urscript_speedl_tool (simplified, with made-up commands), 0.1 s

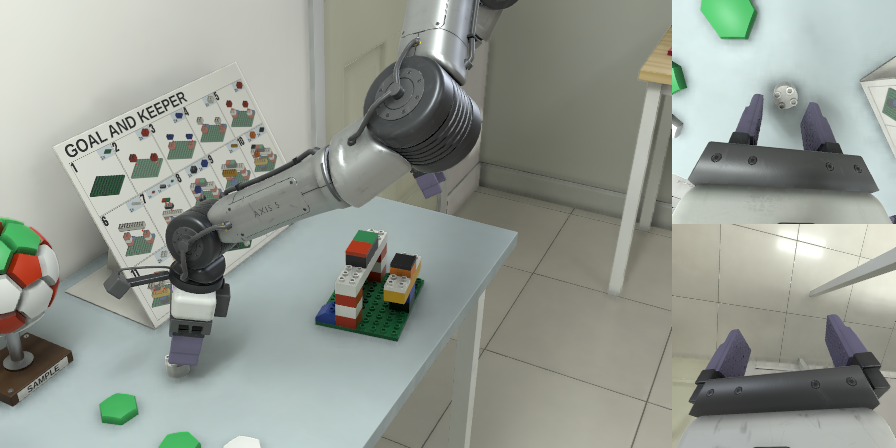R 205 808 1562, 43 85 -28, -20 -22 -96, 94. L -212 693 878, -24 97 -4, -16 0 99, 48. Base. Camera 1492, 0 50 87, 100 1 0

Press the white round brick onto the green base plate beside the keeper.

right: speedl(in_tool([0.000, 0.000, 0.000, 0.00, 0.00, 0.00]), a=5)
right: rq_move(0)
left: speedl(in_tool([-0.011, 0.006, 0.044, 0.00, 0.00, 0.00]), a=5)
left: rq_move(124)
set_base([0.000, 0.000, 0.00])
